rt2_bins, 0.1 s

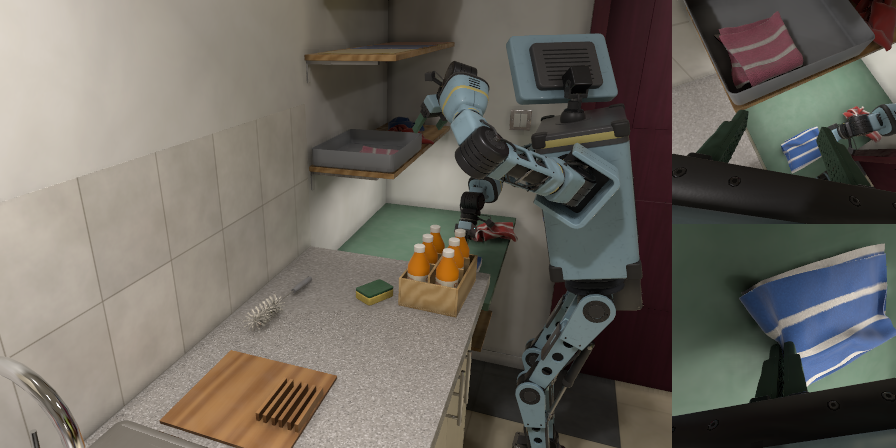R 359 -93 823, 3 46 -89, 3 89 46, 3. L 443 164 1348, 51 -39 -76, -60 -80 0, 79. Base. Camera 16 1745 1659, 40 -84 -36, -91 -42 -2

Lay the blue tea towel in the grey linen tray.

0 128 130 135 124 128 128 255 128 128 128 128 128 128 73 128 128 128
